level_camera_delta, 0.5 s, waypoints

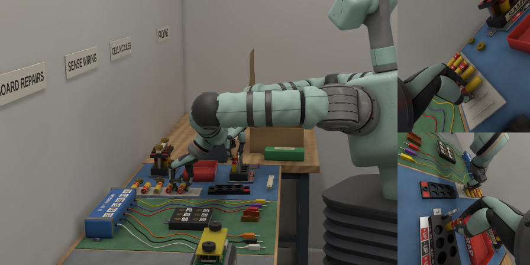R 103 509 2022, 1 100 2, -84 2 -55, 7, tips 14 25 104, 14 51 105, 5 38 52. L -63 569 1890, -1 100 0, 99 1 -11, 7, tips 13 -24 105, 13 -53 106, 5 -36 62. Base. Camera 588, 0 21 98, 100 2 0

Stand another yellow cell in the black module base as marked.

R500500500500500500493t501508497i501492497m500500500 L500498500500500500493t501488496i502512495m501500496 B500500500
